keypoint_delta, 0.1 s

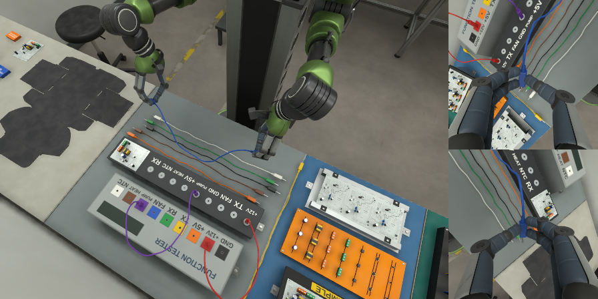R -237 619 466, -11 85 -52, -75 -41 -52, 5, tips 0 -11 143, 12 12 146, -12 10 146. L 93 612 278, -35 86 -38, -3 39 92, 5, tips 0 10 143, 12 -12 146, -12 -12 146. Base. Camera 796, -1 91 42, 100 1 0

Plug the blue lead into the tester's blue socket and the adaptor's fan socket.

R505476475513475462517480472t500529481i500473485m500473485 L487474480474482488479487498t500470481i500526487m500526487 B500500500
